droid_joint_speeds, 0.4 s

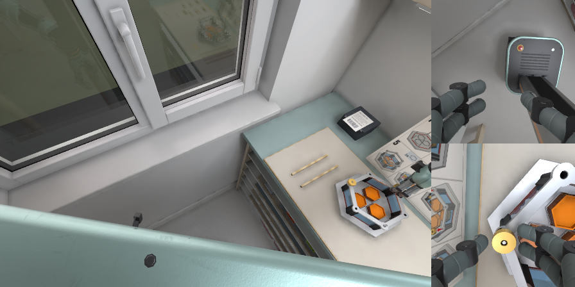R joints 31 40 36 34 -77 -168, 468 -620 103, 0 0 -100, -72 70 0, 32, tips 0 -25 146, 12 24 146, -12 25 147. L joints -55 1 136 1 -81 91, 131 240 107, 0 0 -100, 0 -100 0, 38, tips 0 28 146, 12 -27 147, -12 -27 147. Torso joints 930. Base. Camera 119 9 826, 51 8 -86, 15 -99 0

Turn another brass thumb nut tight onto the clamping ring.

[-0.02, 0.00, 0.03, -0.01, 0.00, 0.04, 0.83, 0.000, 0.017, 0.000, 0.000, -0.010, 0.003, 0.000, -0.017, 0.000, 0.00, 0.00, 0.00, 0.00, 0.00, 0.00, 0.70, 0.000, 0.000, 0.000, 0.000, 0.000, 0.000, 0.000, 0.000, 0.000, 0.000, 0.000, 0.000, 0.000]
